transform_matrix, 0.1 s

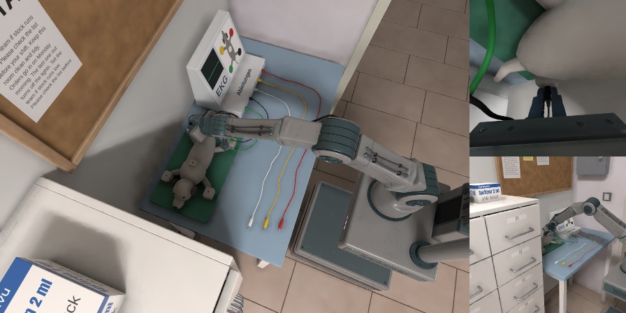R 817 42 67, 69 -16 -71, 23 97 0, 11. Base. Camera 431 458 1022, 18 -35 -92, -92 -40 -3
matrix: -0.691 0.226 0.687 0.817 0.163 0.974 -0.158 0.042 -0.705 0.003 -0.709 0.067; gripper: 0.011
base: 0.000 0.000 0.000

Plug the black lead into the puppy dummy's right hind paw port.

matrix: -0.696 0.226 0.682 0.818 0.165 0.974 -0.154 0.042 -0.699 0.005 -0.715 0.069; gripper: 0.000
